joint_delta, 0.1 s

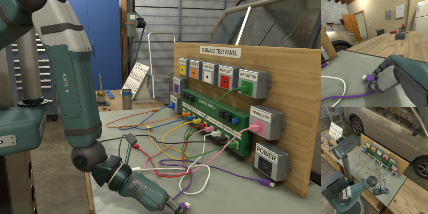R joints -58 51 122 -51 62, 325 502 13, -17 73 -66, 97 24 0, 5, tips 16 33 124, 15 62 125, 7 45 64. Torso joints 658. Base. Camera 856 292 395, -92 29 -24, 30 95 0

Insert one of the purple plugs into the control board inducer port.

R500579496320610495t499505499i501494498m500500501 B500500500
